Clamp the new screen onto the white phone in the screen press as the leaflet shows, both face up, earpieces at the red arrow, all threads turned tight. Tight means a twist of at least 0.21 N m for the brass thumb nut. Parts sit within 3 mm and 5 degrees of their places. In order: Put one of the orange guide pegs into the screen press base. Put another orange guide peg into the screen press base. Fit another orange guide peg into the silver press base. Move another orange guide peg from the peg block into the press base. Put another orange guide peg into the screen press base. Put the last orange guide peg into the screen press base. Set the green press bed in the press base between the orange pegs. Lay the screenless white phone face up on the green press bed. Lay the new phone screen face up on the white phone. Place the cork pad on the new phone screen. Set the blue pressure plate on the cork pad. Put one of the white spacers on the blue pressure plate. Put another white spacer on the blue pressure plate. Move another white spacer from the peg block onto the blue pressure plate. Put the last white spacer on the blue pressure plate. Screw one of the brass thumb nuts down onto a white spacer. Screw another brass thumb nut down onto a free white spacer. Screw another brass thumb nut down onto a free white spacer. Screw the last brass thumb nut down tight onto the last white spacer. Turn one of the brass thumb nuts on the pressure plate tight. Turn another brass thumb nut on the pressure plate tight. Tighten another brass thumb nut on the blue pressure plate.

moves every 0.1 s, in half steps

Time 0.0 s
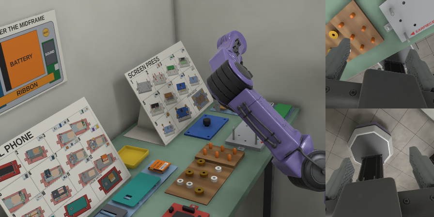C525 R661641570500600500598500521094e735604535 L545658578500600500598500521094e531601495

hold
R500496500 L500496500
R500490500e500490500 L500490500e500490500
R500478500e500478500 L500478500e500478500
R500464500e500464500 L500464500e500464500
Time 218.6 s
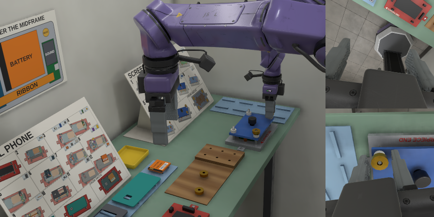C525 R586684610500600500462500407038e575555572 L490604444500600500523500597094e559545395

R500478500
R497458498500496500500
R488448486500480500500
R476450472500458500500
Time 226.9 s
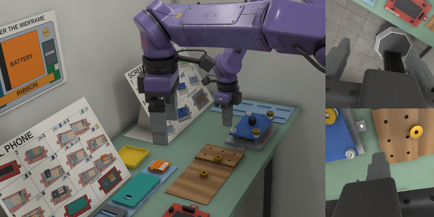C525 R541672573500600500444500417000e591552589 L490604444500600500523500597094e559545395

R481506465500500500538
R465514440
R456526423
R452546418
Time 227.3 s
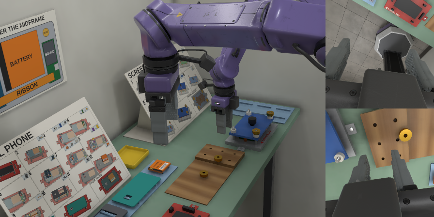C525 R536674566500600500444501417038e585553584 L490604444500600500523500597094e559545395

R456562423
R468566443499500502500
R481560463
R492542481
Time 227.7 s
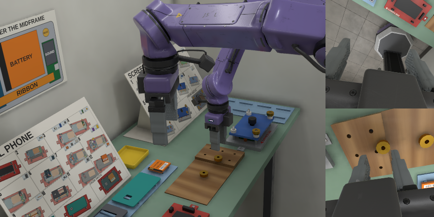C525 R531684556500600500444501417038e574560577 L490604444500600500523500597094e559545395

hold
hold
hold
hold
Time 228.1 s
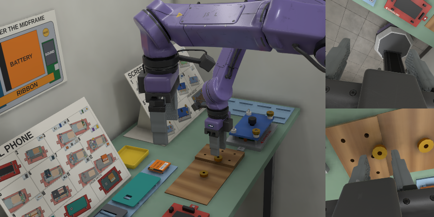C525 R530686555500600500444500417038e572562576 L490604444500600500523500597094e559545395

R502512501
R500524503
R500530503
R499532502
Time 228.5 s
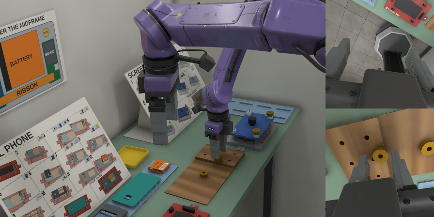C525 R530690555500600500444500417038e571564575 L490604444500600500523500597094e559545395

R500530500
R500528500
R500522500
R500516500
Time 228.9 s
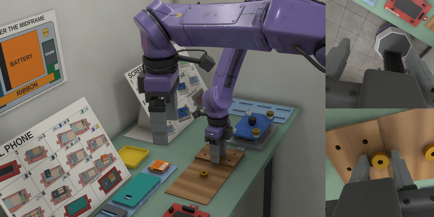C525 R530694555500600500444500417038e569567574 L490604444500600500523500597094e559545395

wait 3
R502500501500500500462
hold
hold
R500500500
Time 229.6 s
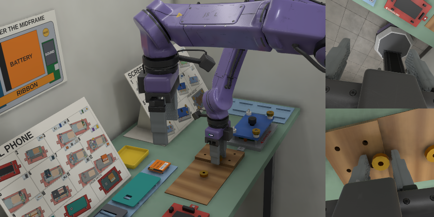C525 R530695555500600500444500417038e569567574 L490604444500600500523500597094e559545395

hold
hold
hold
hold
R500480500
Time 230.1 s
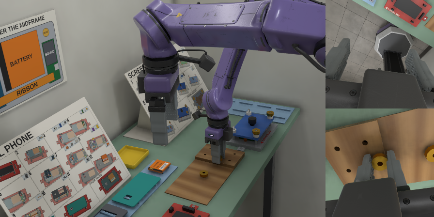C525 R530695555500600500444500417025e569568574 L490604444500600500523500597094e559545395

R502458504
R507428513
R516410528
R529406550500494500500
